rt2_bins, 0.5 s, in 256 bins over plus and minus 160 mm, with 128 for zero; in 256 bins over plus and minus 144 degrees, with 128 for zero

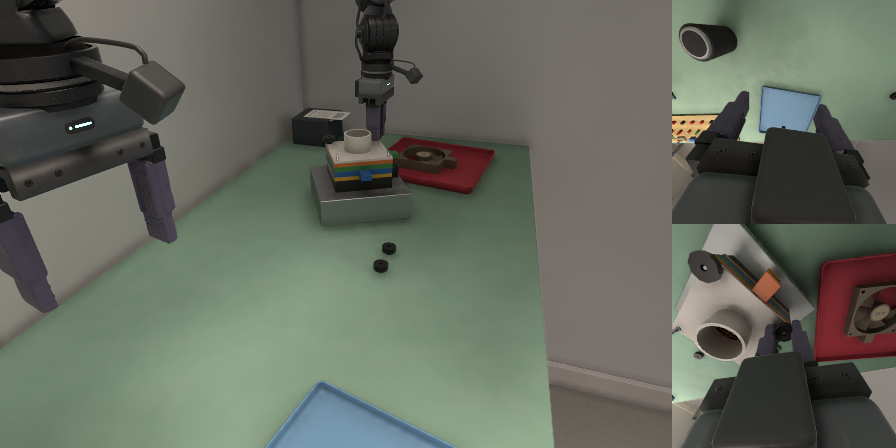R 381 -321 150, 0 0 -100, 13 -99 0, 24. L 251 389 268, 0 0 -100, 0 -100 0, 94. Base. Camera -56 527 453, 47 -73 -50, -84 -54 -2

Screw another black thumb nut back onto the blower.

0 128 128 131 128 128 125 255 128 128 128 128 128 128 0 128 128 128
